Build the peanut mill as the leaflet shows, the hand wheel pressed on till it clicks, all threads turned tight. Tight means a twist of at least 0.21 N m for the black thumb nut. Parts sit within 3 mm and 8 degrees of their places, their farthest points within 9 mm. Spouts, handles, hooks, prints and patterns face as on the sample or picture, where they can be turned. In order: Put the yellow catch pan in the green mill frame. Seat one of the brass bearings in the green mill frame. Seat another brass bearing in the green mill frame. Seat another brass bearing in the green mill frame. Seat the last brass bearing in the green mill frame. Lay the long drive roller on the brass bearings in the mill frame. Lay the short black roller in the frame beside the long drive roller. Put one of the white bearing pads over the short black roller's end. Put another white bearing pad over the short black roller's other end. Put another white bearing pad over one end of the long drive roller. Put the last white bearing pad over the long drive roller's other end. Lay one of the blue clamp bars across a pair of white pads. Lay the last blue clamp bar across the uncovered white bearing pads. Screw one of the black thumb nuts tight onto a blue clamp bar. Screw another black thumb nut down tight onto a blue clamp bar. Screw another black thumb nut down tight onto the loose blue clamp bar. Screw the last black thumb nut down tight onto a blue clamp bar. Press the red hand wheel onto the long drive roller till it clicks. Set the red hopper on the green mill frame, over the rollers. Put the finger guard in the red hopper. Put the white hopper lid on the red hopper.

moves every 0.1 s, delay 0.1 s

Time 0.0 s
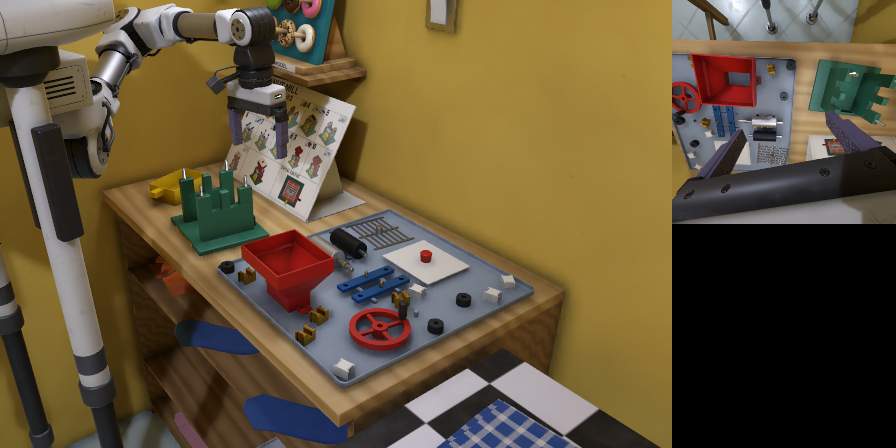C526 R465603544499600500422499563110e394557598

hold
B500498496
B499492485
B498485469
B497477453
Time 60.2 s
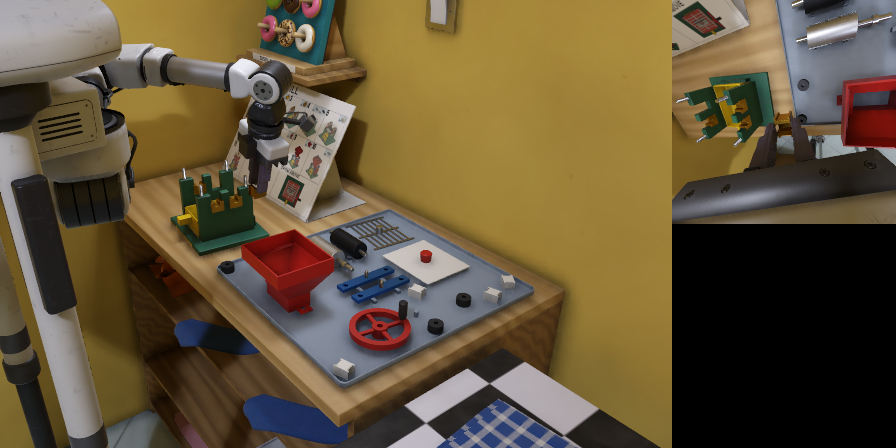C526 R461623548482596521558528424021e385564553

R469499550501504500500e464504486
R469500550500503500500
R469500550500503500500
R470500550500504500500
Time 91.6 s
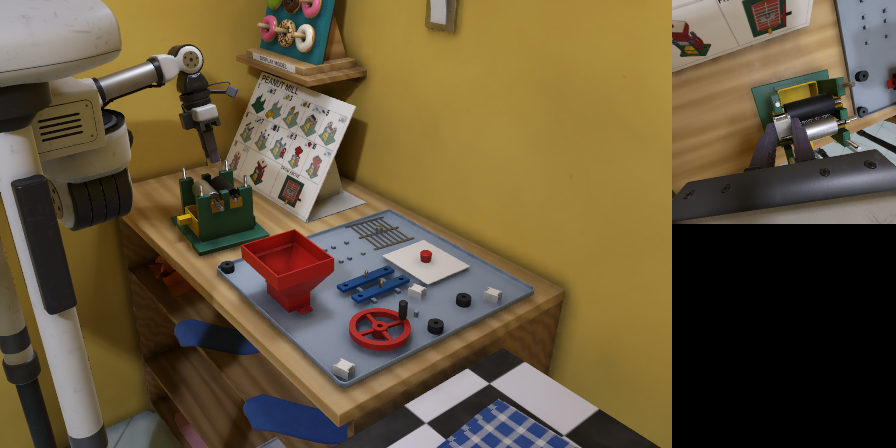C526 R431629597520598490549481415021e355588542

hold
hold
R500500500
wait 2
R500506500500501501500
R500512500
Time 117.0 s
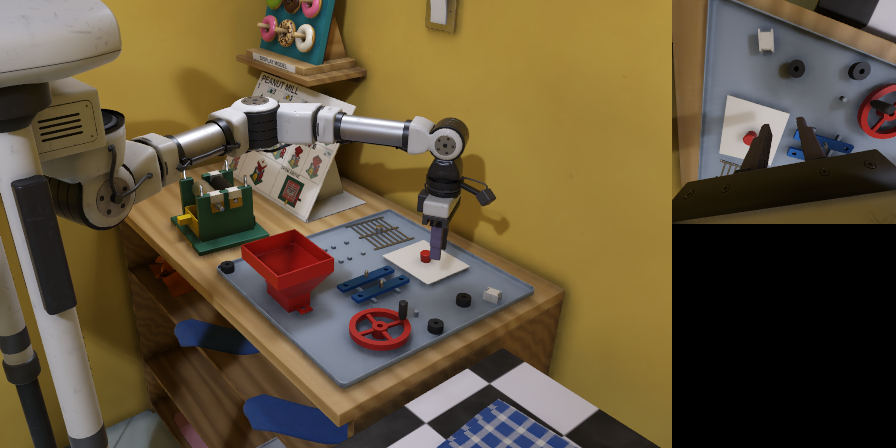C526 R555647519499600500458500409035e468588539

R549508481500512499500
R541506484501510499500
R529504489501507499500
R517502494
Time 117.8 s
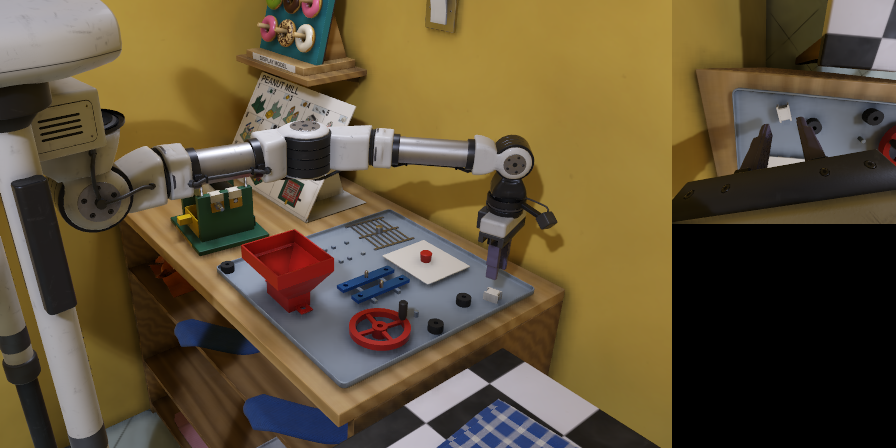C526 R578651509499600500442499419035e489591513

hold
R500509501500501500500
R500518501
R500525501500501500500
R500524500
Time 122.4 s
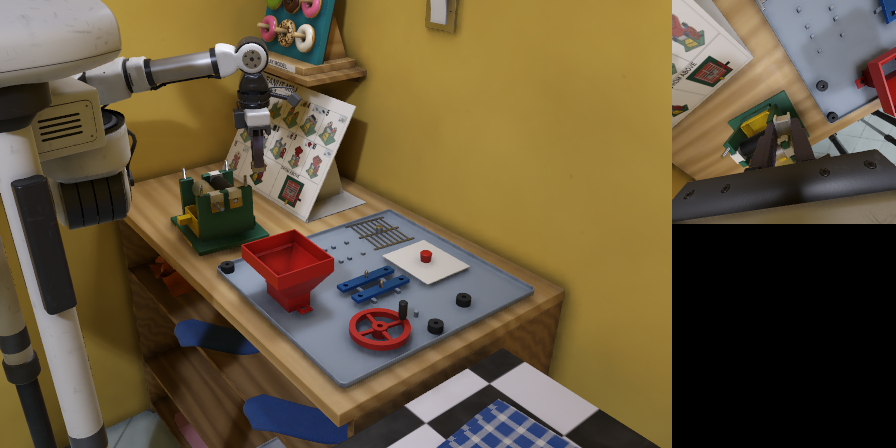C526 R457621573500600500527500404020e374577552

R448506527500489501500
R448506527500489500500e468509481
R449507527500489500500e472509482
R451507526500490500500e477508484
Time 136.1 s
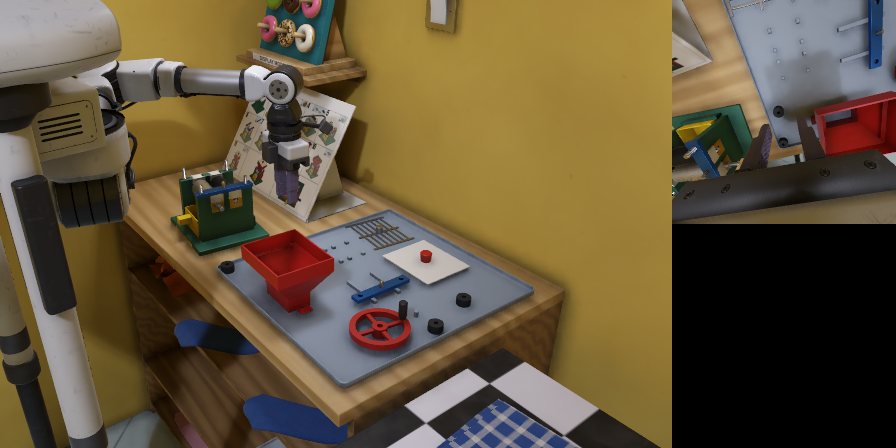C526 R479630544499600500553500415036e388573556

R545521470e552508507
R544521470500499499500
R544522470500499500500
R544521471500498500500
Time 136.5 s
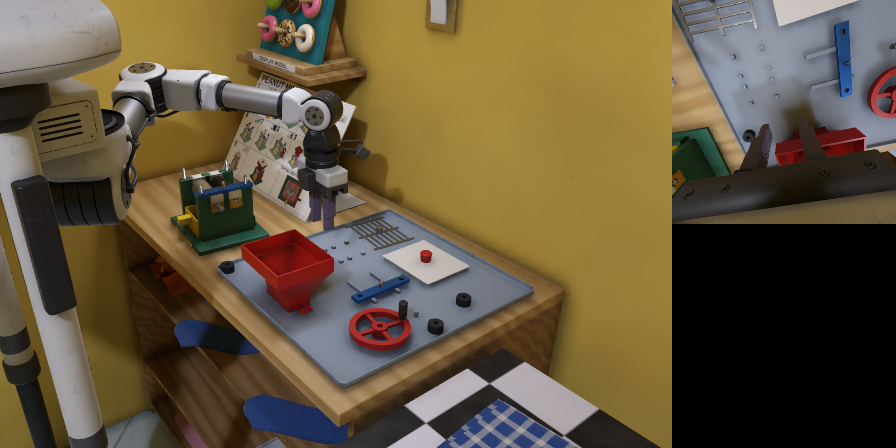C526 R498639532499600500555500417036e410576559

R544521470
R543521471500499499500
R542520472500499499500
R535517477
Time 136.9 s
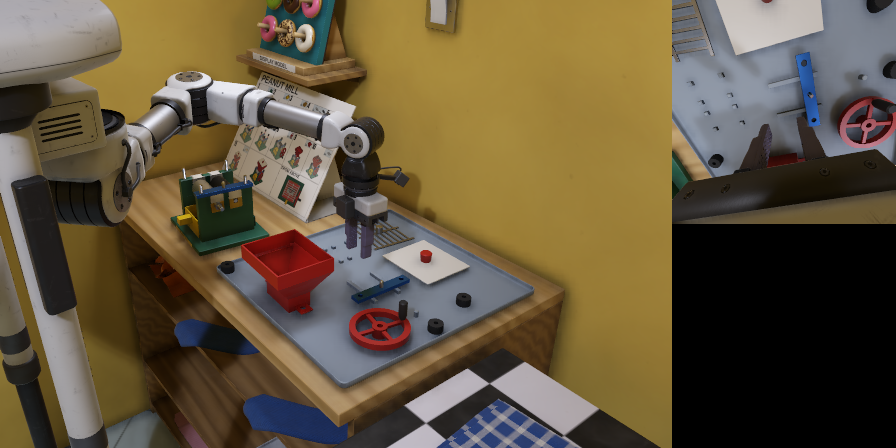C526 R515648520499600500557501418036e432580557

R524512484
R513506491500499499500
hold
hold
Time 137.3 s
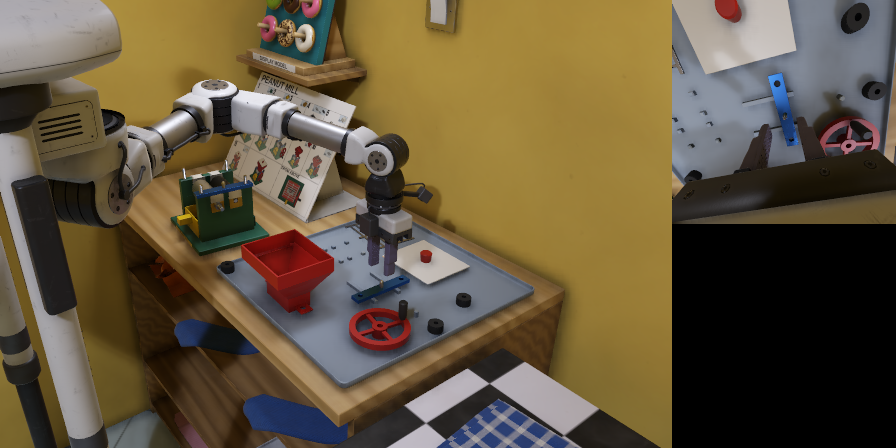C526 R524652514499600500558500419036e444583553

hold
R500500500
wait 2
R500509500
R500518500
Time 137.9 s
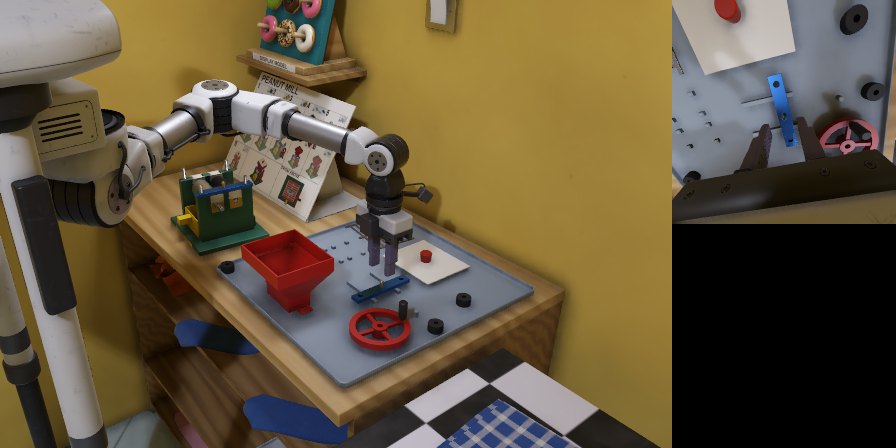C526 R524652514500600500558500419036e444583553

R500525500500500501500
R501524500
R500519500
R500512500
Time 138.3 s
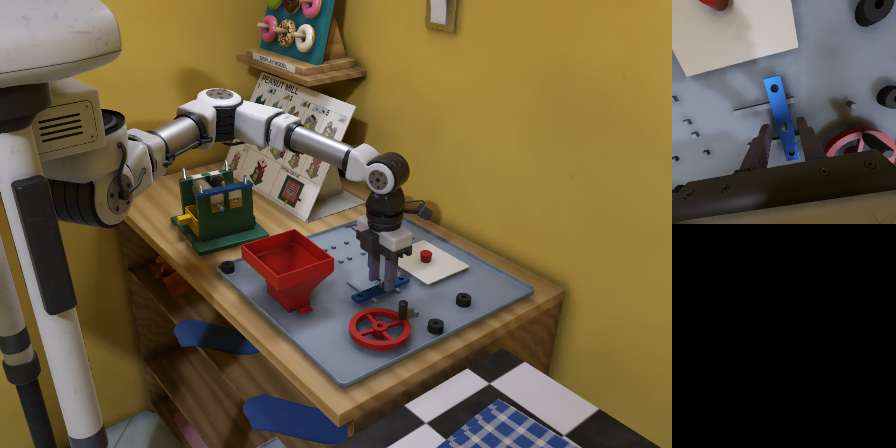C526 R525662514499600500558501419036e445587553

R500506501
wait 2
R500500499500500500464
hold
R500500500
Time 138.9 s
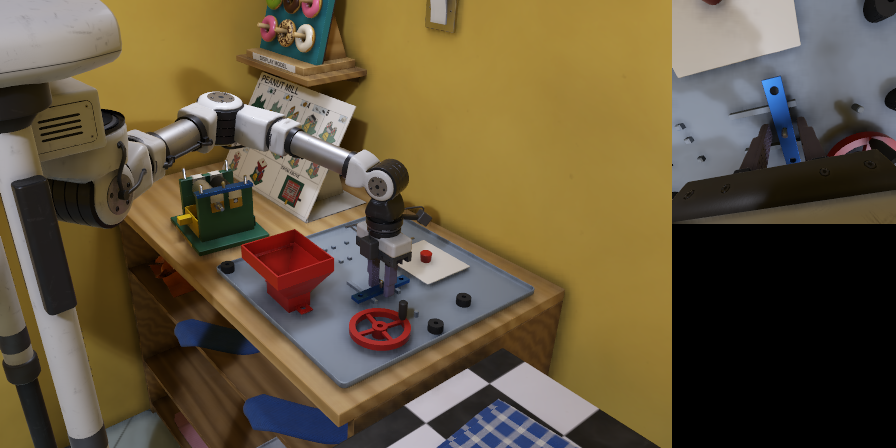C526 R524664514499600500558501419036e445589553

hold
hold
hold
hold
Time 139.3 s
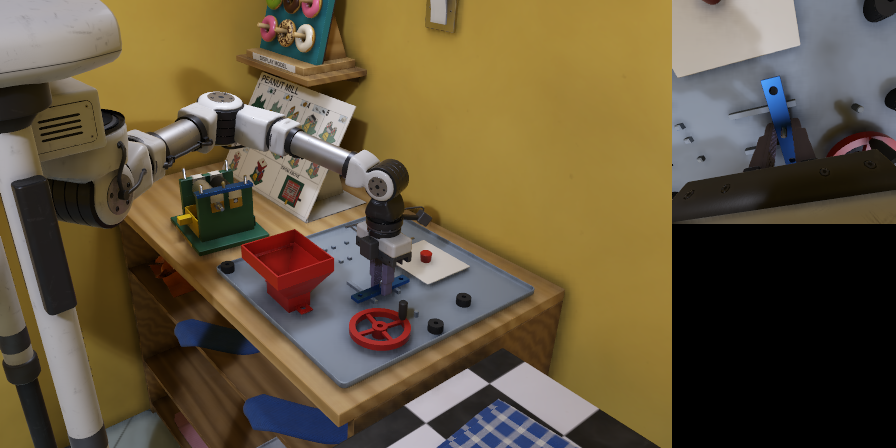C526 R524664514499600500558501419021e445589553

hold
R500491500
R498481501e495494502
R492470506500501500500
R485463512
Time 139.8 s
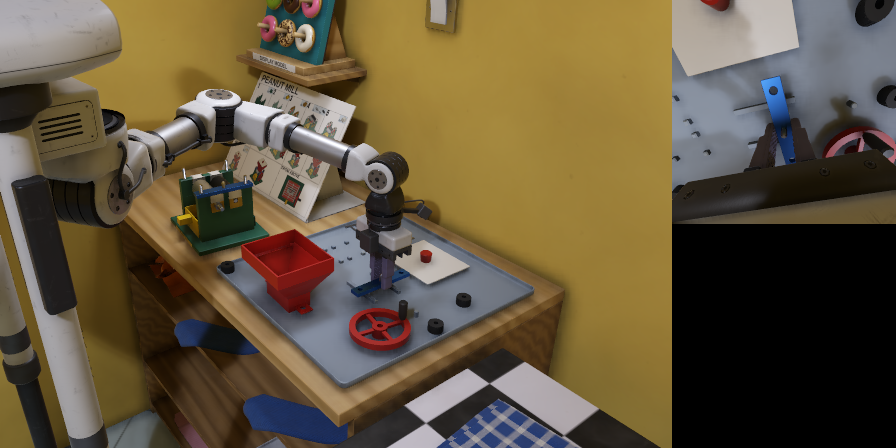C526 R524659514499600500558501418021e445588553

R477459519
R472459523
R468461526500501500500
R467462527
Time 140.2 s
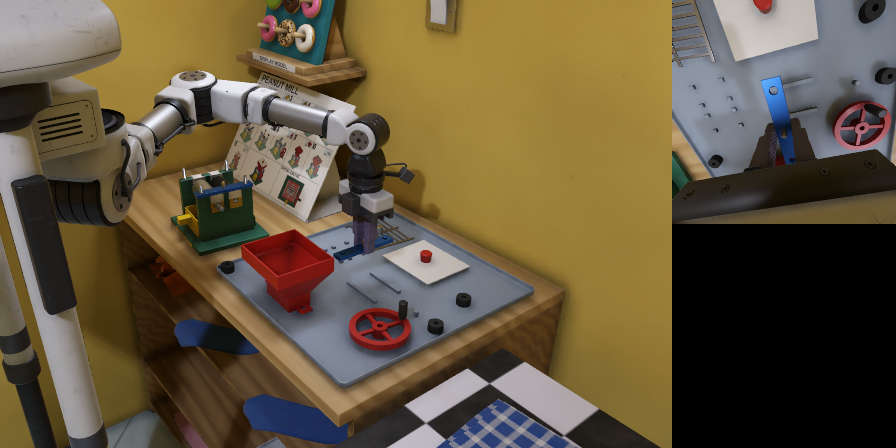C526 R514643522499600500557501418021e434580556

R466464528500501501500
R465467528500501501500
R463471530
R461475532500501500500e454495499
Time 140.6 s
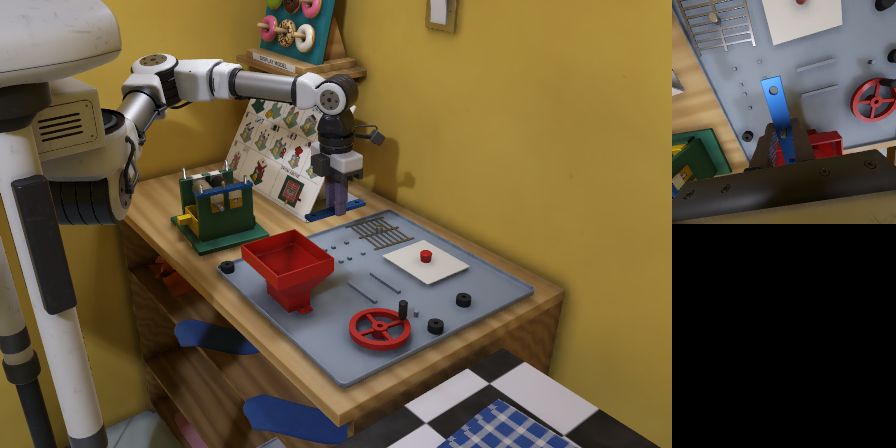C526 R500629534499600500556501417021e416572558

R459481534
R458486534500501501500
R457492535500501501500
R456496536
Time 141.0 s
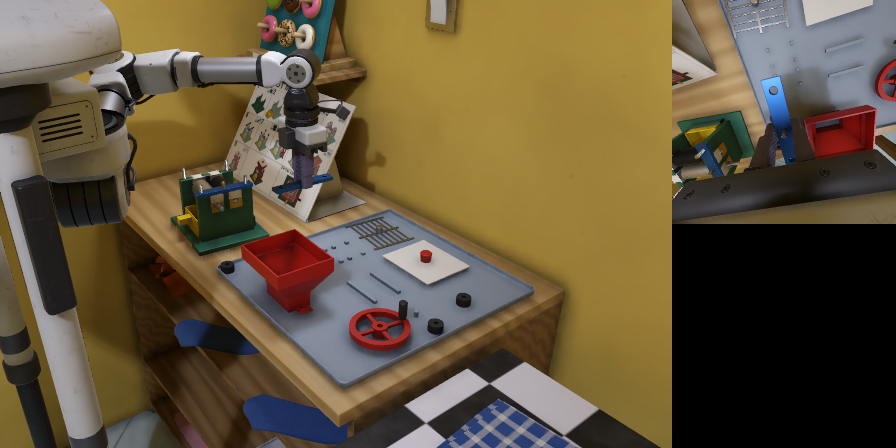C526 R483621548499600500555501416021e397571557

R456499536500501500500
R456499536500502500500
R456500536
R457500536
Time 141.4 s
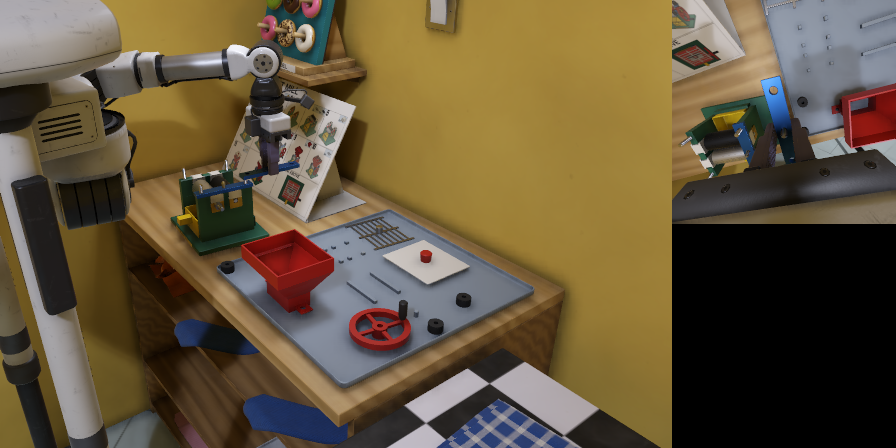C526 R465621562499600499553500415021e379573553

R457501536
R456501536500501501500
R456501536
R456500536501501500500e478508488
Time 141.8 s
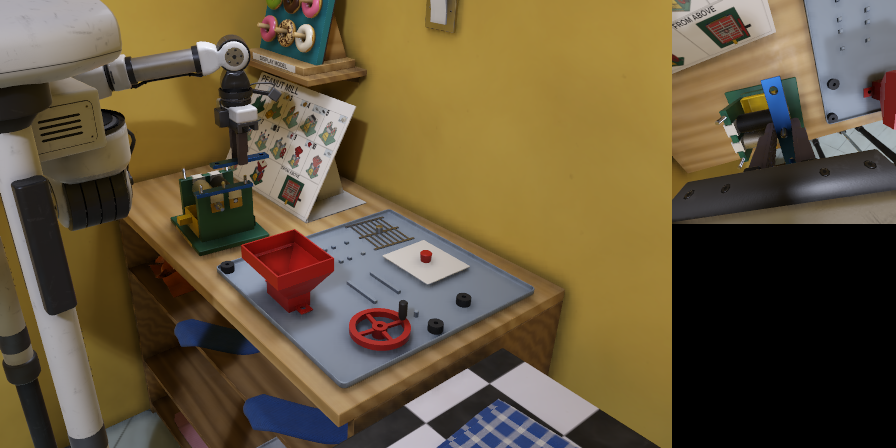C526 R447621577499600499552500415021e366575547

R457501535501501500500
R459502533
R468507526500501501500
R479511518
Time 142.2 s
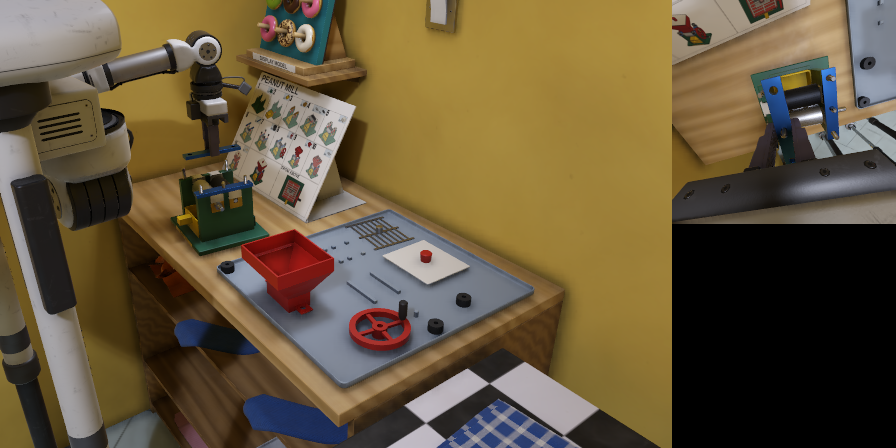C526 R430622591499600499551500414021e358578543

R490510509
R497506502
R500503500
hold
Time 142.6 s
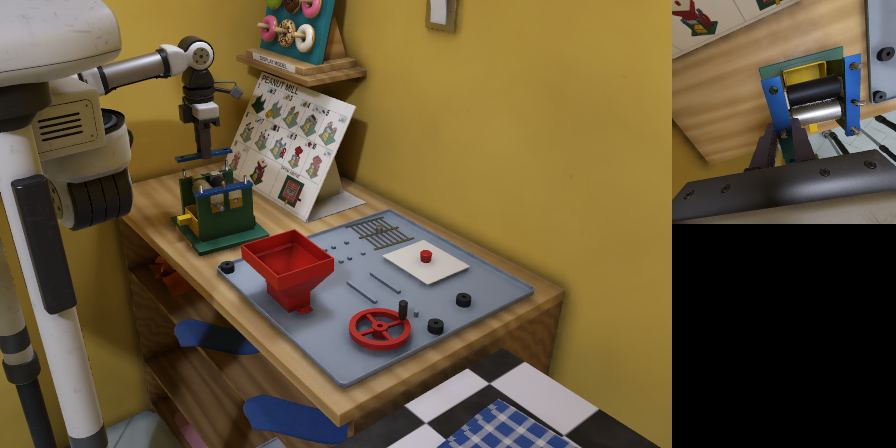C526 R427625594498600499550500414021e356580542

R500501500
hold
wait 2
R501506500500500499500
R501511500
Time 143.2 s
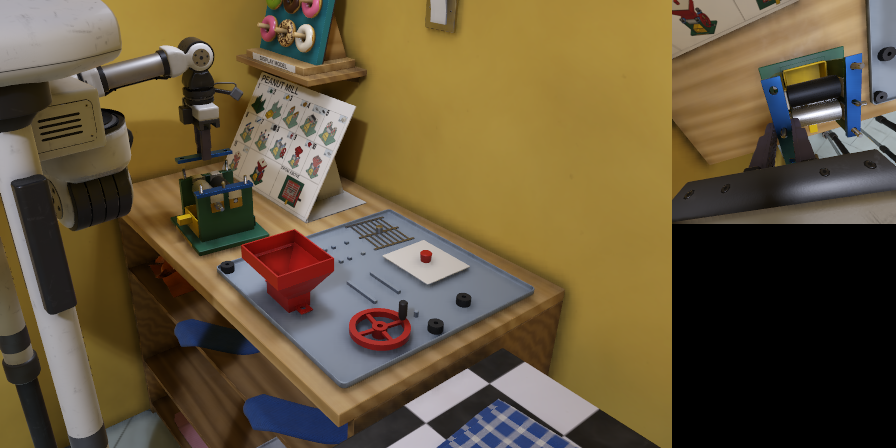C526 R427626594499600500550500414021e356580542

R500513500
R500511499
R500513500
R500515500
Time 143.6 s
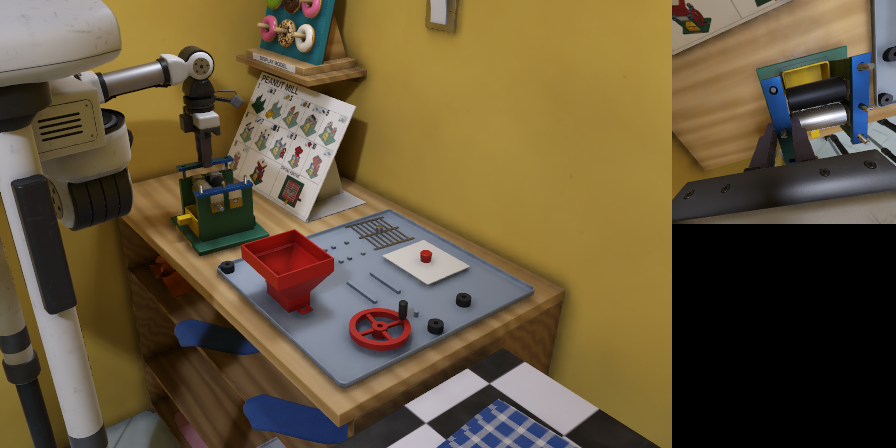C526 R427631594499600499550500414021e355583542

R500515500
R500511500
R500505500
hold
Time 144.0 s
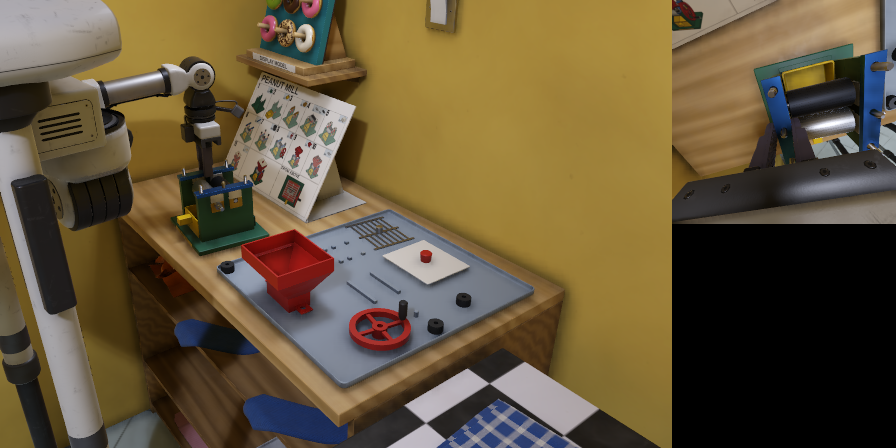C526 R427636594499600499551500414021e355585542

hold
R500501500500500500512
hold
hold
hold
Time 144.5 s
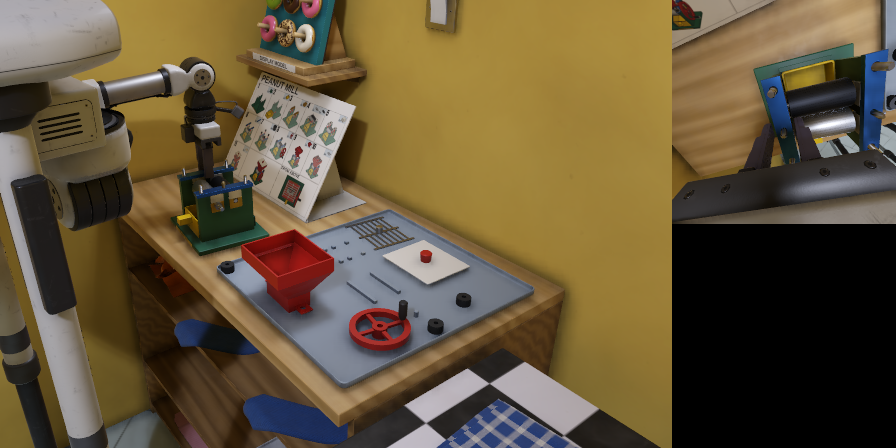C526 R427636594499600499551500414033e355585542

R500494500
R500484500
R505476494500495500509
R514472484500487500500
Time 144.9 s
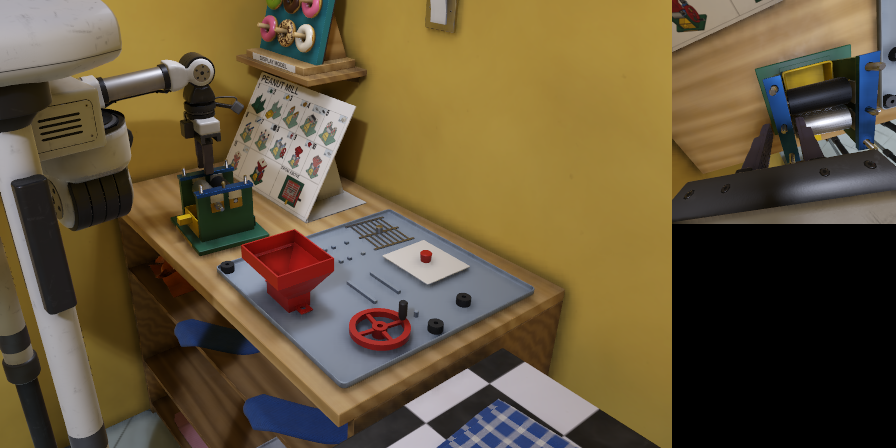C526 R427632594499600500551500414039e355584542

R524477473500479500500
R531485465500472500500
R534493460500468500500
R536496459500467500500e513493508
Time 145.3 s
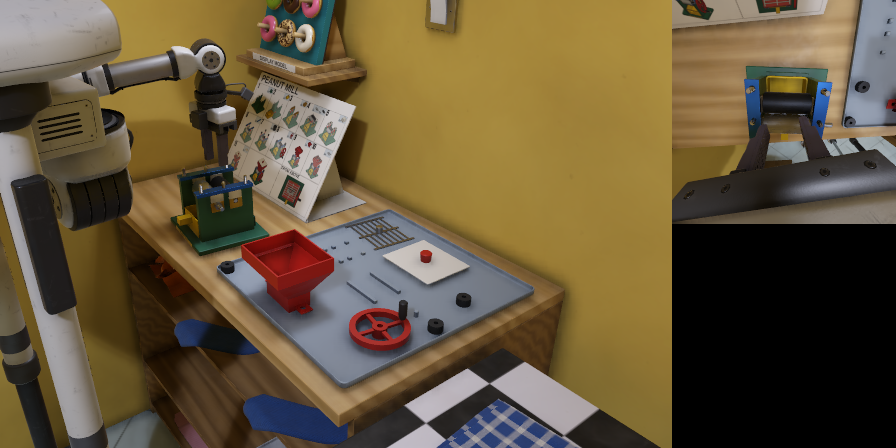C526 R437624582499600500576501434042e357578542

R536501459500466499500e516493509
R535506460500465499500
R533515462500464500500
R531525465499463500500
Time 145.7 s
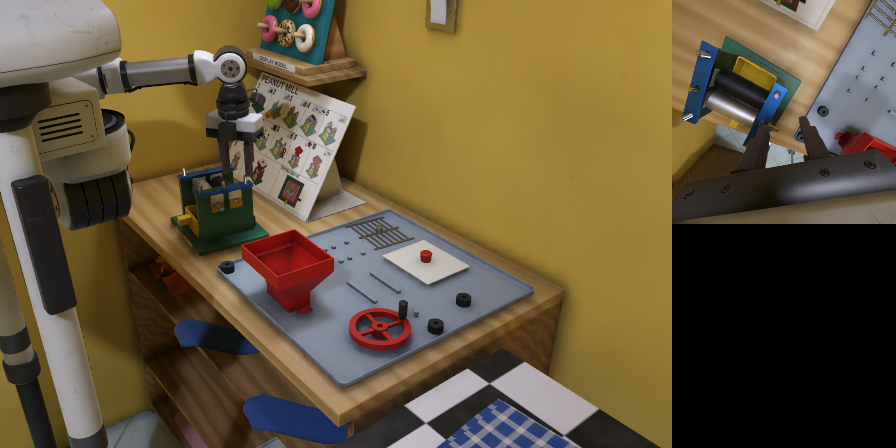C526 R451625566499600501597501477042e363574546

R528534469499463499500
R524539472500464499500
R521541476500466499500
R519541478500468500500e520516512
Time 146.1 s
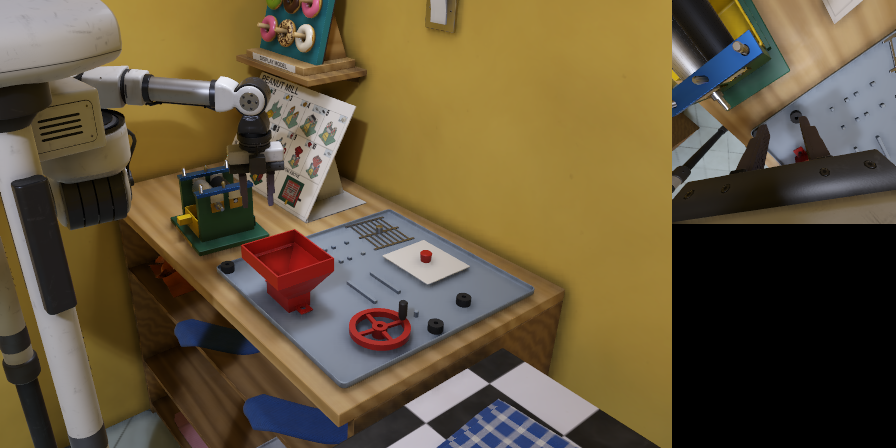C526 R462639553499600500596501527042e372574550

R515535483500474500500
R511526488500482500500
R506514493500489499500
hold
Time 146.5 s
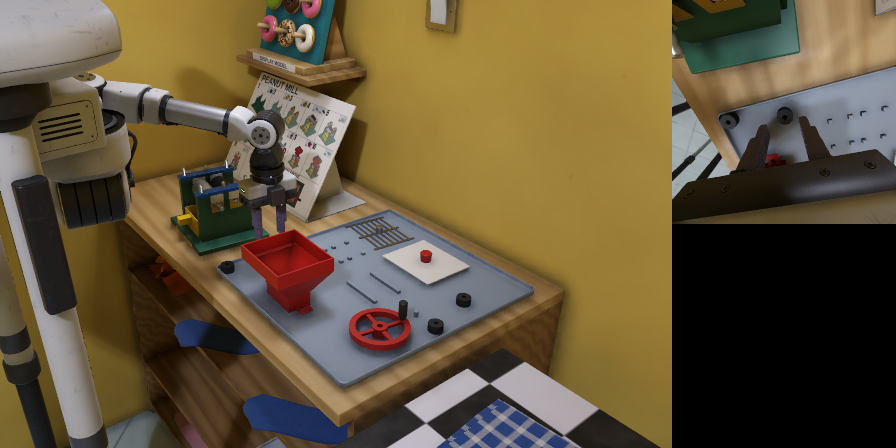C526 R468652547499600500582501557042e379580554

R500501499
hold
hold
hold
R500506501500492500500
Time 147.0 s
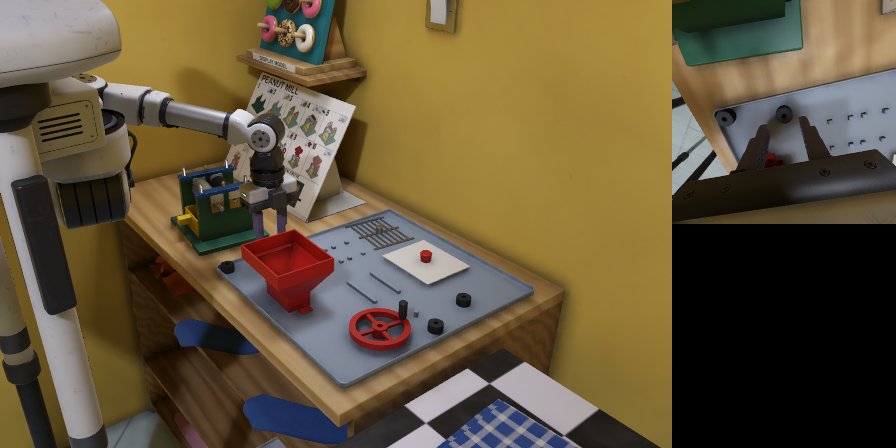C526 R468653546500600500581500559042e380581555

R500513501500484500500
R500522500499481501500
R500525499499484501500
R500523500500490500500
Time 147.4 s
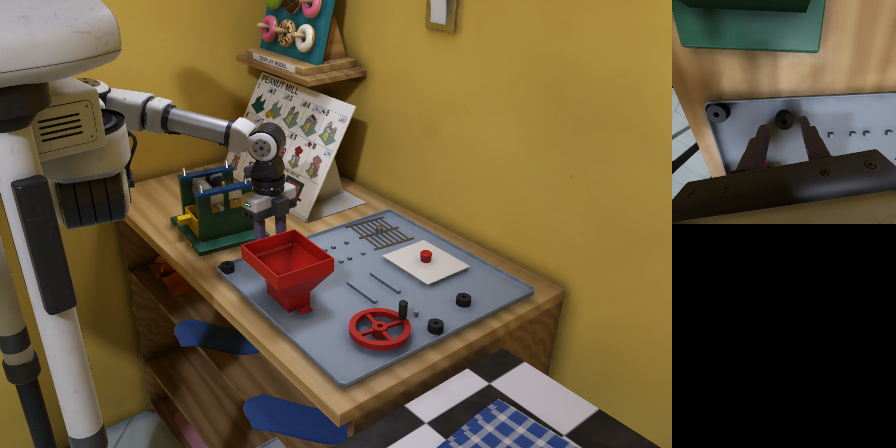C526 R468659547499600500568501574042e380583555

R500516500
R500508500
hold
hold
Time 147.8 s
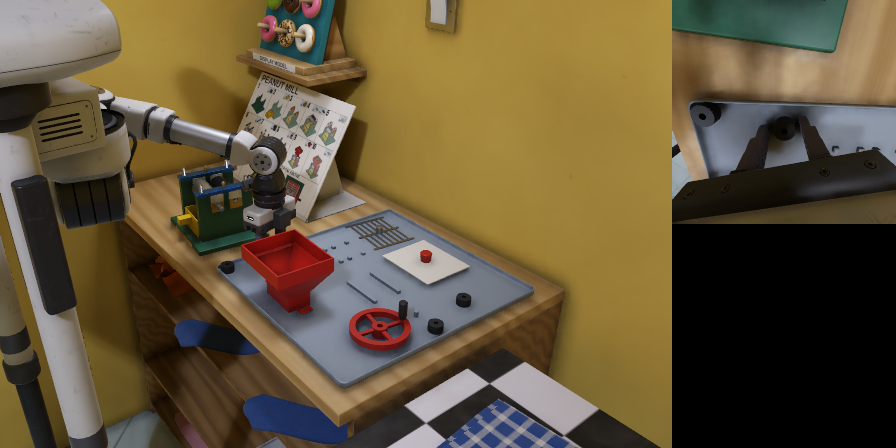C526 R468665547499600500563501578042e381586556

R500500500500500500460
R500500500500500500460
R500500500500500500460
hold
R500500500500500500468
hold
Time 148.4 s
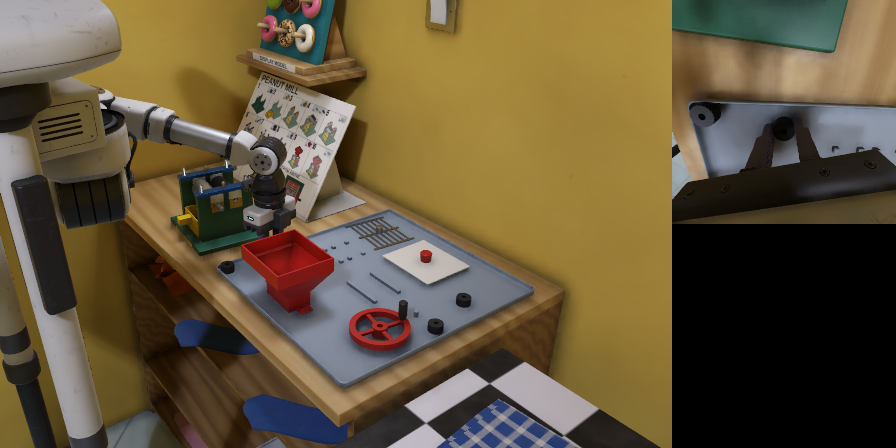C526 R468665547499600500563501578027e381586556

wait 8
R500492500
R499483501
R497472506500497500500
R494465511500493500500
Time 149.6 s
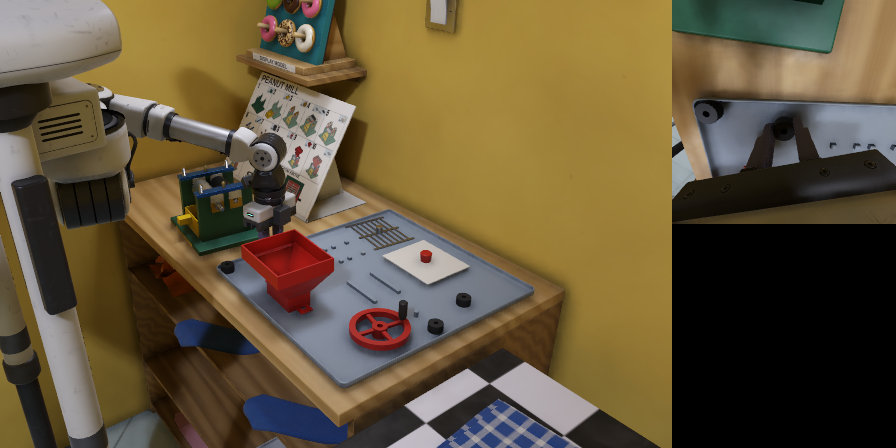C526 R468662547499600500563501578026e381585555

R491460518500489500500
R488458523500486500500
R485458526499484501500
R484458528499483501500e486481490
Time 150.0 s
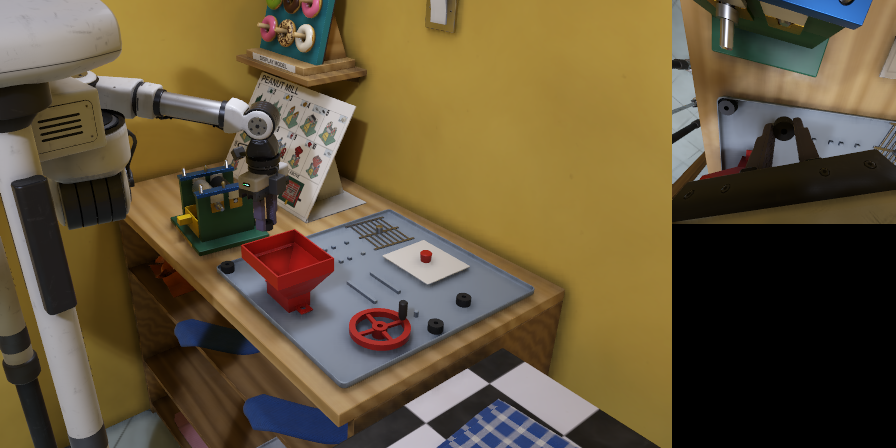C526 R465646553499600500552500586026e376576552

R484460530500483500500e489485491
R484462532501483500500
R482466533500483500500
R482472533500483500500
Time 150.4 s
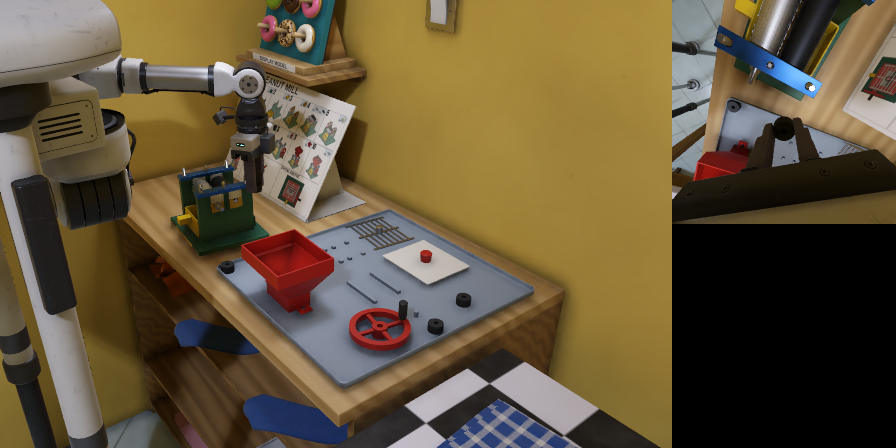C526 R458630565499600499530501596026e370569549

R485487528500487500500
R490501519500492501500
R495507510
R499506504
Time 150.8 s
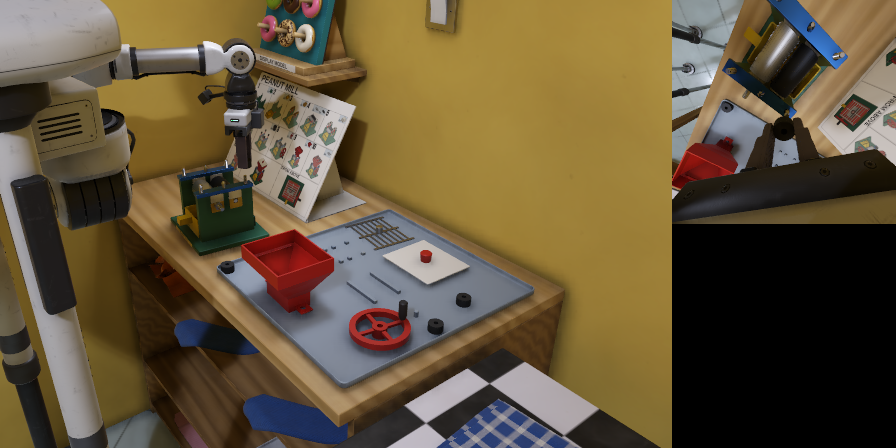C526 R452623576499600498511502599026e368566546

R500503500501500500500
R500502499
hold
hold
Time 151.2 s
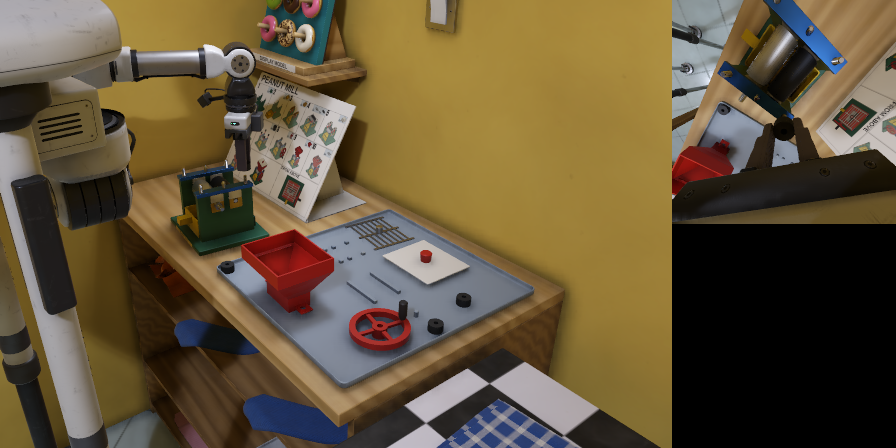C526 R452625577498600499511501599026e368567547

hold
R501506500
R501511499500500499500
R501514499
R500512500
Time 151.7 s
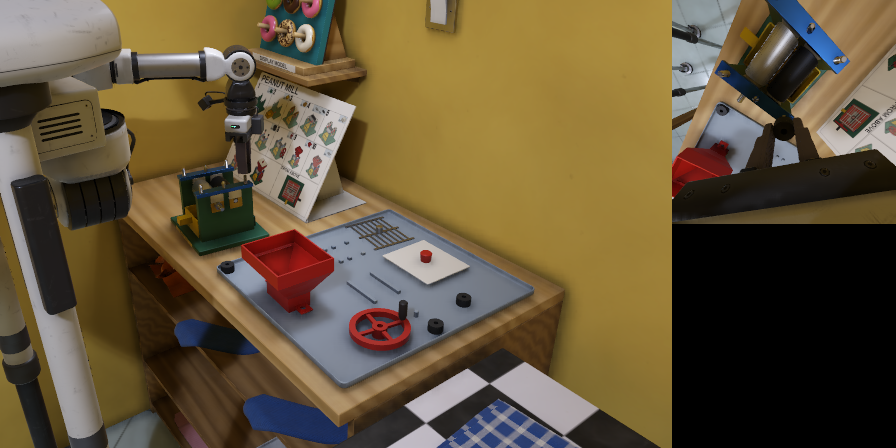C526 R452627577499600499511501599026e368568547

R500511500
R500509500
R500506500
hold
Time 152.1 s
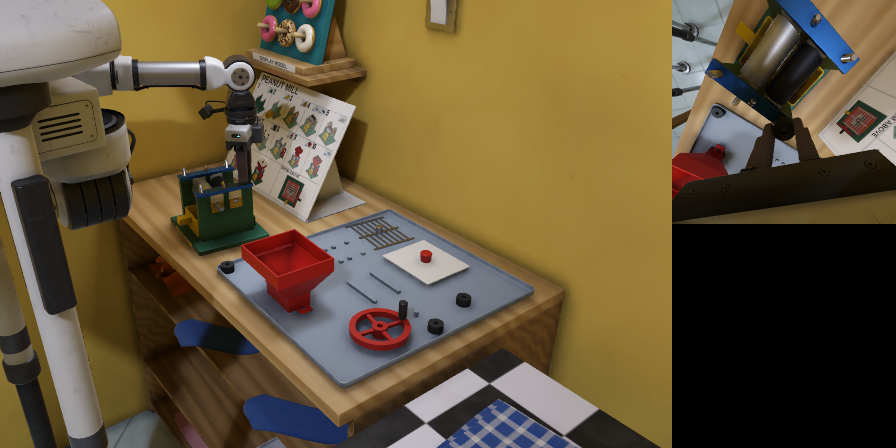C526 R452632577499600499510501599026e367570547

hold
R500502499500523500500
R500502499500545500500
R500502499500557500500e499515503
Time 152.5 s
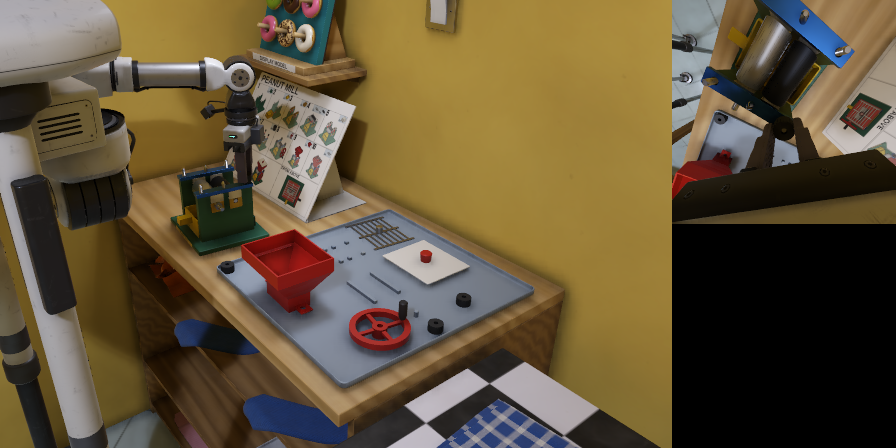C526 R452632577499600499530501595026e367570547

R500502500500559500500
R500502500499559500500
R500502500500559500500
R500502499500559500500
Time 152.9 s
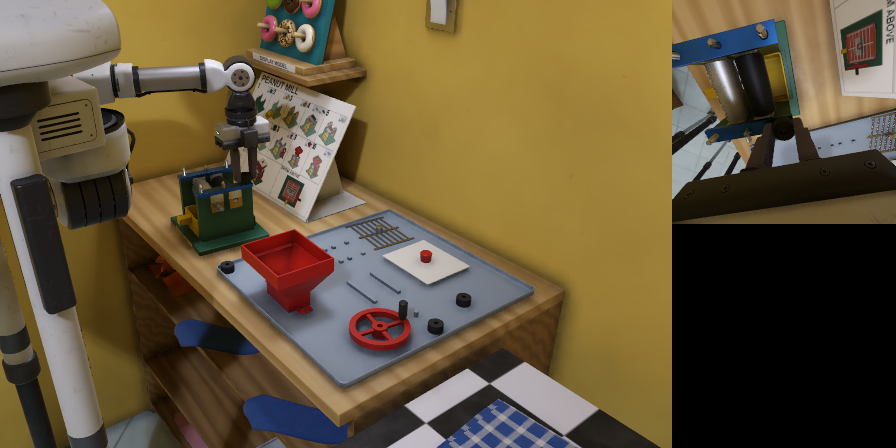C526 R452632577499600499590501544026e367575548

R500502499500559500500
R500502499499559500500
R500502500499559500500e501512502
R500502500500559500500
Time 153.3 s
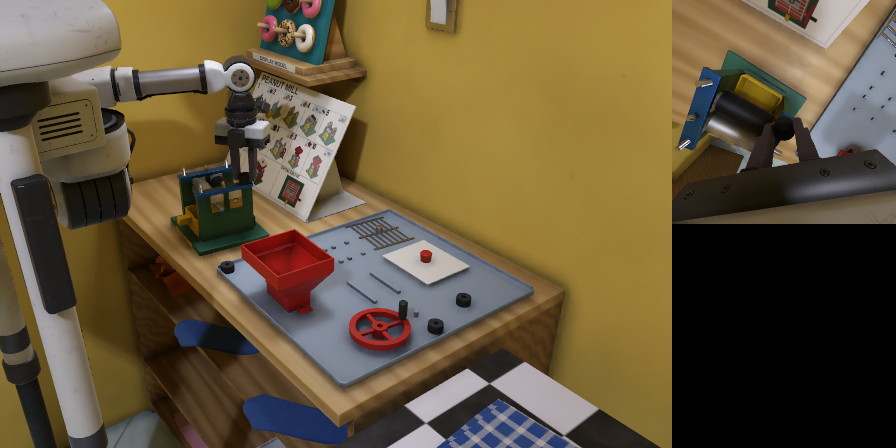C526 R452632577499600499594501465026e367578549

R500502500500559500500
R500502500500560500500
R500502500500560500500
R500502500499559500500
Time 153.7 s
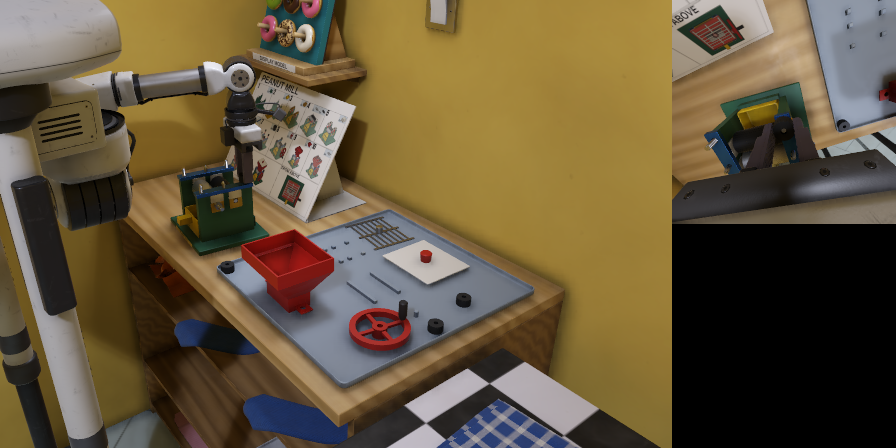C526 R452632577499600500537500407026e367581549

R500503500500559500500
R500503499500559500500
R500502499500559500500e501509501
R500502499500559500500
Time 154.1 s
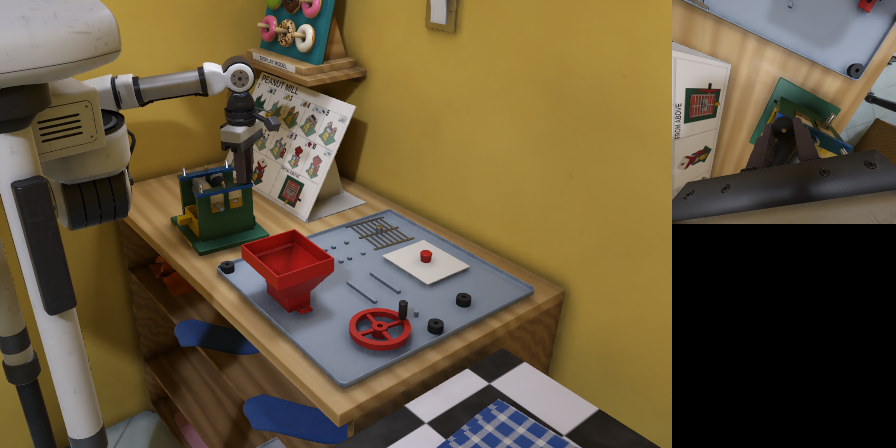C526 R452632577499600500458500409026e367584549

R500503499500559501500
R500503500500559501500
R500503499499559500500
R500503499499559500500
